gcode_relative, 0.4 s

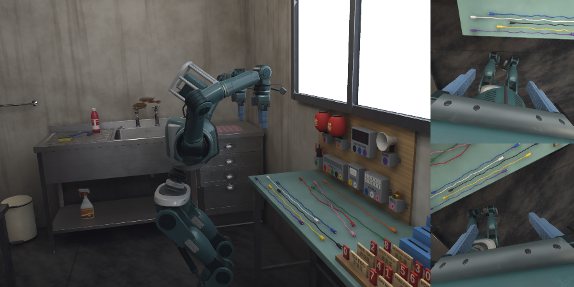R 351 -327 433, 0 0 -100, 0 -100 0, 110. L 284 46 410, 0 0 -100, 0 -100 0, 110. Base. Camera 160 -1953 717, -1 98 -22, 100 0 -4

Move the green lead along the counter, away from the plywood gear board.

M100 (base) 44.3 -60.0 2.9
